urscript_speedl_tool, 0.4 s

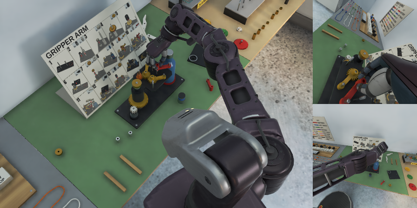R 3 839 689, 1 100 -4, -88 -1 -47, 7, tips 12 29 104, 20 48 105, 5 49 105, -8 35 50, -18 34 45. Base. Camera 1022, 0 85 53, 100 0 0

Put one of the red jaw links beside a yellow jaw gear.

speedl(in_tool([-0.002, 0.001, 0.001, 0.02, -0.01, -0.01]), a=5)
rq_move(255)
set_thumb([0.003, 0.009, -0.003])
set_index([-0.001, -0.002, -0.003])
set_middle([-0.001, -0.007, -0.002])
set_ring([0.000, 0.001, 0.000])
set_little([-0.002, 0.000, 0.001])
set_base([0.000, 0.000, 0.000])
